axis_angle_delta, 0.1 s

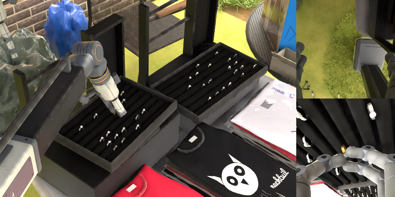R 708 126 209, 30 -12 -95, 23 97 -5, 0, tips 0 -9 129, 12 9 130, -12 2 129. L 521 412 397, 0 0 -100, 0 -100 0, 126, tips 0 75 145, 12 -74 147, -12 -74 147. Camera 23 -681 1158, 54 54 -65, 71 -70 1

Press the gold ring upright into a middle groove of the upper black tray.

right position: 0.0 0.1 -0.3; gripper: 0.0; thumb: 0.0 0.2 -0.1; index: 0.0 -0.4 -0.2; middle: 0.0 0.0 0.0
left position: 0.0 0.0 0.0
